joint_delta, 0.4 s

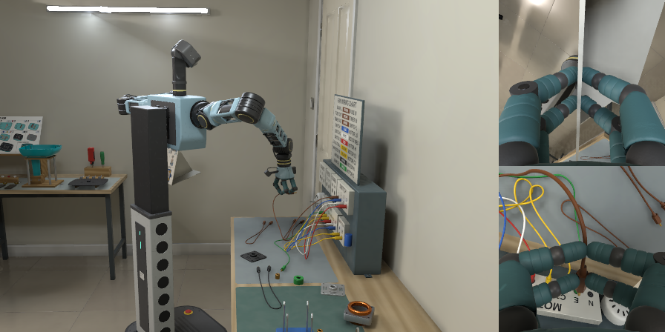R joints 25 105 -57 124 -100 53 132, 319 -428 193, 7 -2 -100, 24 97 -1, 0, tips 19 -3 109, 19 11 108, -19 10 109, -19 -10 109. L joints 93 111 -85 113 -87 112 2, 247 519 360, -25 0 -97, 97 0 -25, 0, tips 18 4 129, 19 -9 129, -19 -9 130, -19 3 129. Torso joints 845. Base. Camera -917 -1800 713, 59 78 -21, 80 -60 1

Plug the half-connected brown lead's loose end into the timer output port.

R534598450373696482419501t500502499i500498499m500496497r500504497 L500499502501500502503500t500482490i500533475m501538468r501466473 B500500500
